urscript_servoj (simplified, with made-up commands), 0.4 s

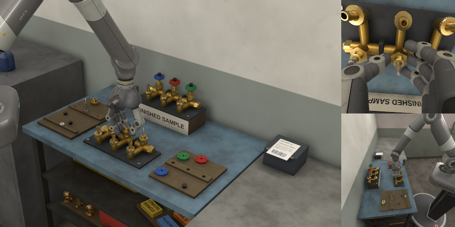R joints -18 35 -1 115 -9 35 -124, 525 146 72, 0 0 -100, -67 74 0, 28, tips 0 -25 176, 30 20 178, 0 26 179, -30 18 177. Torso joints 810. Base. Camera 324 -1283 917, 22 85 -48, 97 -24 2
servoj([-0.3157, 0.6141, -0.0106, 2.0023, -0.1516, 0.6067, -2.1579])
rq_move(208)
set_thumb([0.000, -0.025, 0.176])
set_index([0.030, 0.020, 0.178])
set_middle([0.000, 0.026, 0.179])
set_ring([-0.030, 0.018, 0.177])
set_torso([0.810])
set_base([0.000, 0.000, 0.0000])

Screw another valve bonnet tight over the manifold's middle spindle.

servoj([-0.4816, 0.6238, -0.2093, 2.0064, 0.0756, 0.6205, -1.5481])
rq_move(235)
set_thumb([0.000, -0.009, 0.170])
set_index([0.030, 0.014, 0.176])
set_middle([0.000, 0.013, 0.175])
set_ring([-0.030, 0.012, 0.175])
set_base([0.000, 0.000, -0.0002])
